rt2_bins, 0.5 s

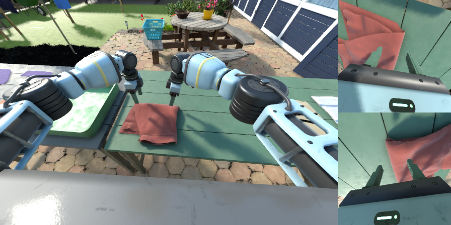R 620 13 890, -5 17 -98, -100 4 6, 67. L 624 203 892, -8 -6 -100, 100 -4 -7, 66. Base. Head 3 52. Camera 171 4 1343, 61 3 -79, 5 -100 0

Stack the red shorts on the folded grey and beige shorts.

0 128 128 128 129 130 129 100 128 128 128 128 129 128 94 128 128 128 128 128
